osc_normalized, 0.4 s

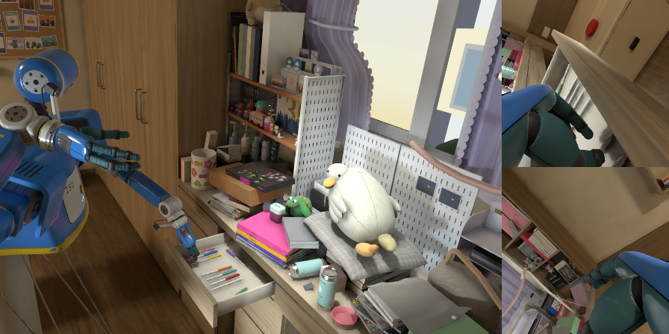R 364 -344 724, 93 34 -17, 32 -94 -12, 96, tips 15 -12 123, 21 106 124, 4 106 125. L 481 235 38, 30 16 -94, -46 89 0, 8, tips 15 -30 124, 16 -63 125, 6 -44 74. Base. Camera 523 -1159 1034, 11 91 -39, 99 -9 6

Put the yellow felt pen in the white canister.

[0.000, 0.000, 0.000, 0.000, 0.000, 0.000, -1.00, 0.000, 0.000, 0.000, 0.000, 0.000, 0.000, 0.000, 0.000, 0.000, 0.007, 0.012, -0.090, 0.000, 0.000, 0.000, 0.82, 0.000, 0.000, 0.000, 0.000, 0.000, 0.000, 0.000, 0.000, 0.000, 0.000, 0.000, 0.000]
